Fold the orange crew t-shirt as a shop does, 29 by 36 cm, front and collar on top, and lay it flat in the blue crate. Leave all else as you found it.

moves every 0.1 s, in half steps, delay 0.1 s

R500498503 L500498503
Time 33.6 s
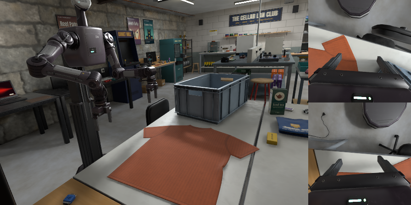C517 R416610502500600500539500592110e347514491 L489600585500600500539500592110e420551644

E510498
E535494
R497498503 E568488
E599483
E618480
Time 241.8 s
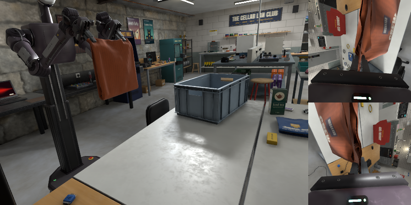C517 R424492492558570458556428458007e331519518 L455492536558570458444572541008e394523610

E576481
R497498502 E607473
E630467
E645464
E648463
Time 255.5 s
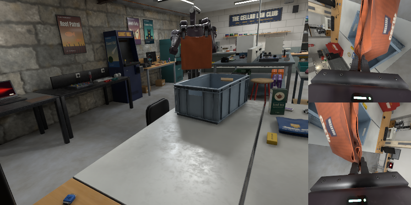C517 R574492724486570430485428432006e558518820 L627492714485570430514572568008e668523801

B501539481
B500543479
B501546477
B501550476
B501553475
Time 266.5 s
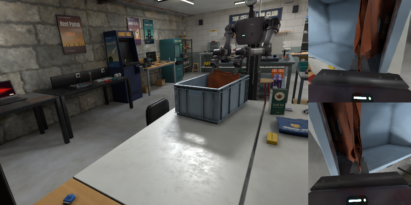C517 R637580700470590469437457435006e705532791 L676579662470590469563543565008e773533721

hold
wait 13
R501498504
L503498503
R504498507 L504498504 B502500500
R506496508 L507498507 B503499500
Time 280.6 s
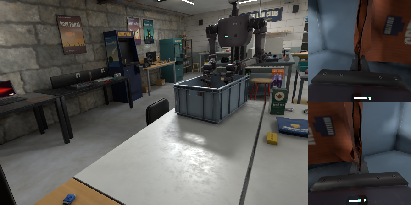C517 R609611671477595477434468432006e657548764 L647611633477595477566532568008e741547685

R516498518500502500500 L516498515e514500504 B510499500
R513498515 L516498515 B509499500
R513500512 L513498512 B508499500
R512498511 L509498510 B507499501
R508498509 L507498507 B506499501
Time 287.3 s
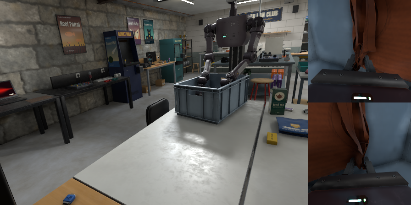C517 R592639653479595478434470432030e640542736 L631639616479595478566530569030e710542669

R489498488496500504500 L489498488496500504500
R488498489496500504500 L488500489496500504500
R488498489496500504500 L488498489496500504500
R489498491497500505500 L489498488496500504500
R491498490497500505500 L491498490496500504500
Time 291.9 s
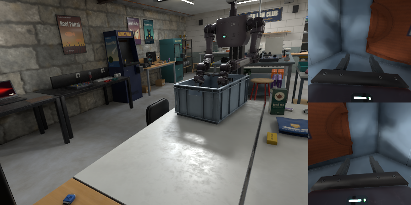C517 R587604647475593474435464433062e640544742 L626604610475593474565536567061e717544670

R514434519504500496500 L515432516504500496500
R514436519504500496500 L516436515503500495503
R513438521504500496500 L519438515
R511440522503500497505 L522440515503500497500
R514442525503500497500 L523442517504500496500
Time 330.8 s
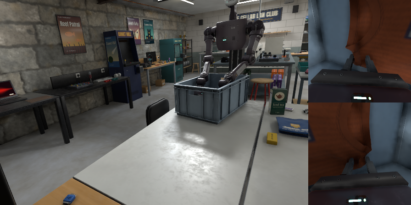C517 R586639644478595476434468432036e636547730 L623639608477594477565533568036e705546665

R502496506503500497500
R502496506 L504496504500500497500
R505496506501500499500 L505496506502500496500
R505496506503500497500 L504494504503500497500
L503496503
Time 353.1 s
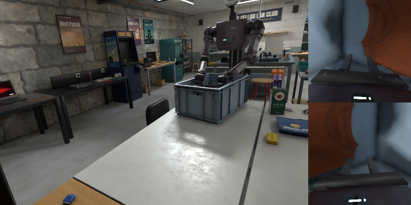C517 R579624636470590468437456436046e628547735 L615624600469590468562545565045e707546662

R516438515504500496500 L517438517503500495500
R519436518504500496506 L519434521504500496506
R519434521504500496500e499506514 L520434522506500495500
R520434522506500495507e499504511 L521434521506500495507
R519434521506500495500 L521436521504500496500
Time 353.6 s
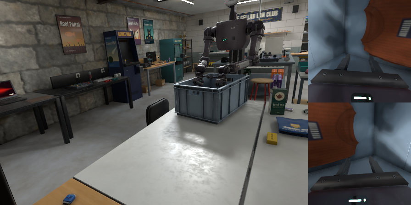C517 R583607641473592472436461434058e629550742 L620607605473592472564539567057e714549665

R517438522506500495503 L520438520503500495503
R516440524504500496500 L522440518505500493500
R514440522504500496500 L522440518504500496500
R514442525 L522442518503500497500
R516444524503500497504 L523444517503500497505
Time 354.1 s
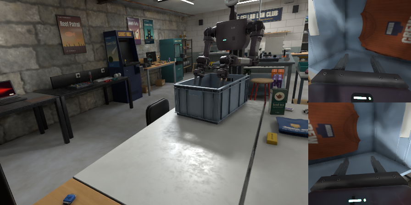C517 R588590647477594476434467432068e631551744 L626590610477594476565533568067e716551669

R514448525504500496500 L523446514504500496500
R513448523504500496503 L525450516
R513452523503500497500 L523452514503500497500
R514454525503500497500 L523454514503500497504
R514456525503500497500 L523456514502500496500
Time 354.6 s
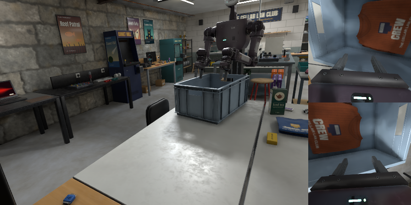C517 R591575653480596479434471431075e632552745 L632575614479596479566530569072e715552673

R513458523503500497503 L523458514502500496500
R511464522 L521462511503500497500e484498509
R510468520501500499500 L519466510503500497503
R509470519503500497500 L519470510
R507472517e506498489 L518472508501500499500
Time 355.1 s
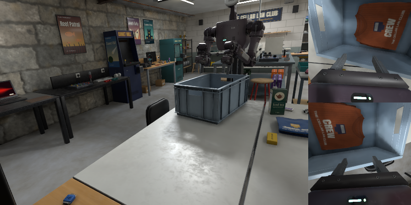C517 R594565659482597481433474430078e633552746 L638564617482597482567526569079e713552675

R508476515501500499500 L515478508
R508482512501500499503 L512482508501500499500
R504490507 L510490505
R501496504
hold
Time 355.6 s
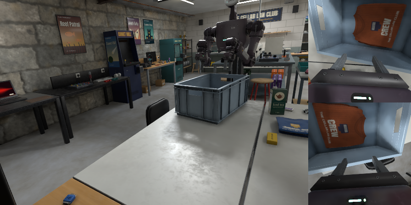C517 R596559662484597482433476430078e634552744 L641559618483597483567525570079e712552676

hold
hold
hold
hold
L501498501
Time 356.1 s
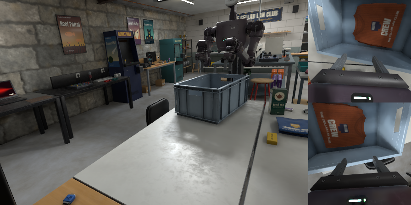C517 R596559662484597482433476430081e634552744 L641559618483597483567524570079e712552676

hold
hold
hold
hold
hold
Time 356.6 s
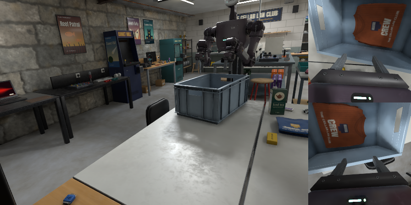C517 R596559662484597482433476430081e634552744 L641559618483597483567524570079e712552676

done
